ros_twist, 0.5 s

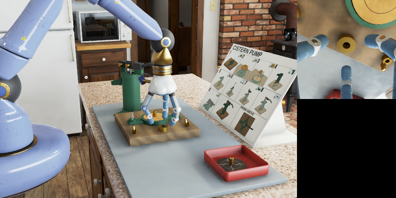R 529 18 990, 0 0 -100, 100 0 0, 59, tips 0 -38 146, 32 19 147, -33 19 147. Base. Camera 193 -940 1377, 28 91 -30, 96 -29 -2

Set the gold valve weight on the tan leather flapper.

twist: {linear: {x: 0.000, y: -0.002, z: -0.009}, angular: {x: 0.00, y: 0.00, z: 0.00}}
gripper: {position: 0.057}
thumb: {thumb_x: 0.000, thumb_y: 0.004, thumb_z: 0.000}
index: {index_x: -0.004, index_y: -0.002, index_z: 0.000}
middle: {middle_x: 0.005, middle_y: -0.003, middle_z: 0.000}
cmd_vel: {linear: {x: 0.000, y: 0.000}, angular: {z: 0.000}}
